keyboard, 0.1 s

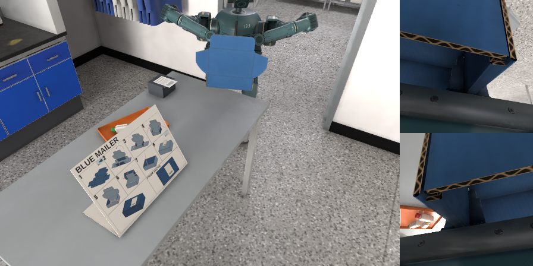R 45 827 1415, -9 88 -48, 98 0 -18, 9. L 277 828 1377, -8 89 -46, 99 0 -17, 9. Base. Camera 964, 0 66 76, 100 0 0

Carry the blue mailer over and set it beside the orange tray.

R> x2 L> x2 B -4 -6 0.6
